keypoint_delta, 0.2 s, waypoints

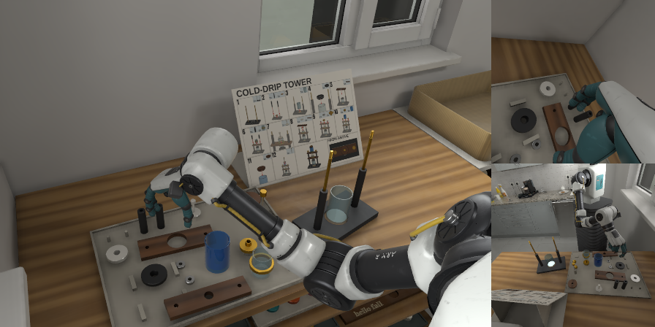R -140 646 674, 0 100 -1, -89 0 46, 71, tips 15 4 125, 24 90 126, 6 90 125, -10 40 66, -22 39 60. Base. Camera 825, 2 60 80, 100 -4 0

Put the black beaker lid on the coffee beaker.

R475548481495500502504500500t500500500i500499500m500500500r500500499l500500500 B500500500
